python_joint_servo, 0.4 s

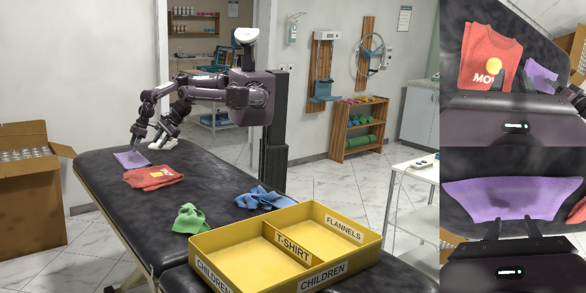R joints 89 22 -99 71 -61 -12 122, 660 -78 912, 39 10 -91, -27 96 -1, 50. L joints 107 56 -105 117 -62 -18 4, 551 179 1010, 55 -12 -82, 46 -78 42, 34. Torso joints 725. Base. Camera 724 1973 1576, -24 -92 -31, -97 25 2
right.servo_j([1.556, 0.383, -1.721, 1.246, -1.070, -0.203, 2.130])
right.gripper.move(0.050)
left.servo_j([1.865, 0.971, -1.828, 2.049, -1.077, -0.316, 0.078])
left.gripper.move(0.034)
torso.move(0.725)
base.move(0.000, 0.000, 0.000)

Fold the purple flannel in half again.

right.servo_j([1.550, 0.377, -1.723, 1.234, -1.062, -0.203, 2.122])
left.servo_j([1.864, 0.969, -1.827, 2.048, -1.077, -0.316, 0.079])
